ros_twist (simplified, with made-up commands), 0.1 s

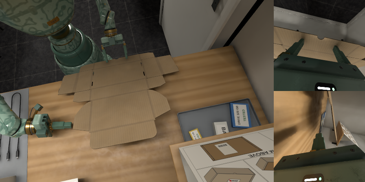R 600 -212 884, 56 80 -22, -19 38 91, 0. L 404 155 773, 66 -34 -67, 47 88 1, 99. Base. Camera 879 -12 1578, -30 16 -94, 61 79 -6

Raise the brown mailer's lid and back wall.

right_twist: {linear: {x: 0.021, y: 0.033, z: -0.006}, angular: {x: 0.00, y: 0.00, z: 0.00}}
right_gripper: {position: 0.000}
left_twist: {linear: {x: 0.000, y: 0.000, z: 0.000}, angular: {x: 0.00, y: 0.00, z: 0.00}}
left_gripper: {position: 0.099}
cmd_vel: {linear: {x: 0.000, y: 0.000}, angular: {z: 0.00}}
